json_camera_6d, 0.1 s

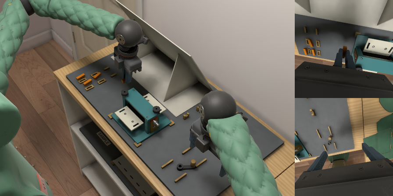R 170 168 1022, 1 69 73, 61 57 -55, 109. L -75 -72 1326, -7 65 75, 56 65 -51, 10. Camera 1033, -1 -68 -73
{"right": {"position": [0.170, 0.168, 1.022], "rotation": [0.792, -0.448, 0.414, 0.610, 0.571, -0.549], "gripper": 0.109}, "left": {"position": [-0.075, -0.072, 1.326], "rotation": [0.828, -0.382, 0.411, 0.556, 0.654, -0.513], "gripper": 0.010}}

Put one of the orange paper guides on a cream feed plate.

{"right": {"position": [0.170, 0.168, 1.022], "rotation": [0.793, -0.447, 0.414, 0.609, 0.571, -0.550], "gripper": 0.109}, "left": {"position": [-0.038, -0.068, 1.286], "rotation": [0.807, -0.398, 0.436, 0.582, 0.663, -0.471], "gripper": 0.000}}
